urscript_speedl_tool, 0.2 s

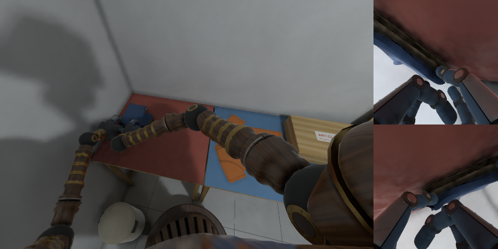R -313 840 571, 5 64 76, -22 -74 64, 18, tips 0 -8 177, -26 0 113, 0 30 179, -141 0 160. L -451 839 600, 16 62 77, -24 78 -57, 24, tips 0 14 182, -26 0 113, 0 -30 179, -50 0 179. Base. Camera 890, 0 81 58, 100 0 0

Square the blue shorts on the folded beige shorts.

speedl(in_tool([0.015, -0.022, -0.029, 0.00, 0.00, 0.00]), a=5) # right
rq_move(232) # right
set_thumb([0.000, 0.000, 0.000]) # right
set_index([0.000, 0.000, 0.000]) # right
set_middle([0.000, 0.000, 0.000]) # right
set_ring([0.000, 0.000, 0.000]) # right
speedl(in_tool([0.003, 0.023, -0.029, 0.00, 0.00, 0.00]), a=5) # left
rq_move(228) # left
set_thumb([0.000, -0.007, -0.010]) # left
set_index([0.000, 0.000, 0.000]) # left
set_middle([0.000, 0.000, 0.000]) # left
set_ring([0.000, 0.000, 0.000]) # left
set_base([0.000, 0.000, 0.00])
